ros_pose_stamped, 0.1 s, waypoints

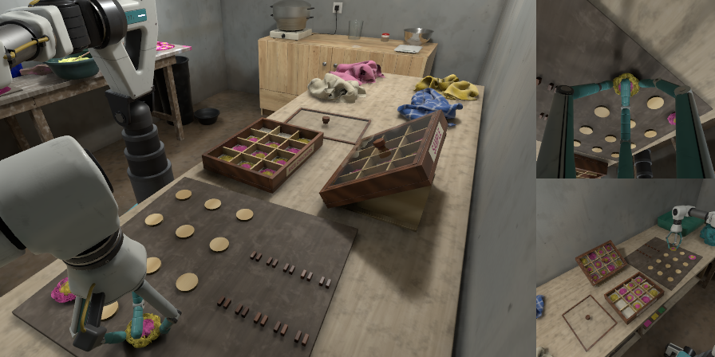R 549 -598 30, -12 17 -98, -99 -6 11, 54, tips 0 -33 199, 31 17 200, 27 -15 166. Base. Camera 836 -779 472, -33 76 -56, 92 39 -1
pose: {position: {x: 0.5490, y: -0.5982, z: 0.0297}, orientation: {x: -0.719, y: 0.687, z: 0.102, w: 0.023}}
gripper: {position: 0.0536}
thumb: {thumb_x: 0.0000, thumb_y: -0.0333, thumb_z: 0.1995}
index: {index_x: 0.0311, index_y: 0.0173, index_z: 0.2001}
middle: {middle_x: 0.0266, middle_y: -0.0154, middle_z: 0.1658}
base: {forward: 0.0000, left: 0.0000, turn_left: 0.000}

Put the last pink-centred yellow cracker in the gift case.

pose: {position: {x: 0.5481, y: -0.5701, z: 0.0561}, orientation: {x: -0.720, y: 0.687, z: 0.097, w: 0.023}}
gripper: {position: 0.0391}
thumb: {thumb_x: 0.0000, thumb_y: -0.0283, thumb_z: 0.1988}
index: {index_x: 0.0255, index_y: 0.0104, index_z: 0.1989}
middle: {middle_x: 0.0269, middle_y: -0.0157, middle_z: 0.1662}
base: {forward: 0.0000, left: -0.0001, turn_left: 0.000}
